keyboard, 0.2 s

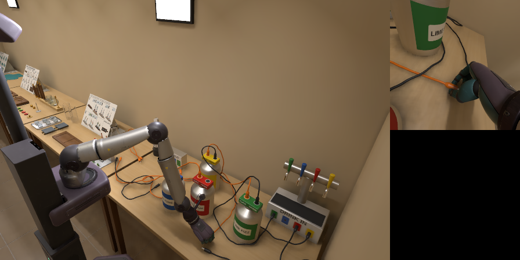R 80 1014 733, 17 97 20, 72 1 -70, 3, tips 15 34 124, 16 60 126, 7 44 66, -10 40 59, -21 40 53. Base. Camera 1809, 1 49 87, 100 -1 0

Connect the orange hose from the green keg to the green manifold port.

> d1 r15 w1 k2 j1 x3 middle 0 0 -2 little 0 1 -1
